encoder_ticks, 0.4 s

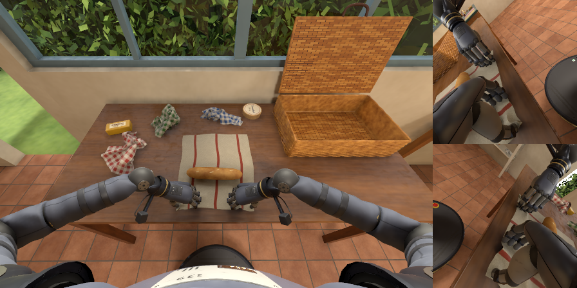R joints 23 49 -60 117 66 -55 -40, 326 -102 15, 1 0 -100, -1 100 0, 54, tips 15 12 125, 21 81 125, 4 82 125, -12 80 122, -28 78 110. L joints 26 52 -63 116 70 -51 -42, 330 120 15, 0 0 -100, 0 100 0, 52, tips 15 -14 124, 21 -80 126, 4 -82 125, -13 -81 122, -28 -80 110. Torso joints 760. Base. Head 0 52. Camera 124 0 664, 62 0 -79, 0 -100 0
2306,2602,1367,3380,2796,1427,1592,54,15,12,125,21,81,125,4,82,125,-12,80,122,-28,78,110,2340,2644,1331,3372,2844,1466,1569,52,15,-14,124,21,-80,126,4,-82,125,-13,-81,122,-28,-80,110,760,0,0,2048,2049,2639

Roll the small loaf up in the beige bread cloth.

2310,2588,1362,3374,2784,1419,1603,33,15,24,125,21,74,126,4,71,125,-12,70,122,-28,73,109,2344,2631,1327,3370,2830,1456,1584,35,15,-26,123,21,-70,125,4,-74,125,-13,-70,121,-28,-72,109,759,0,0,2048,2049,2639
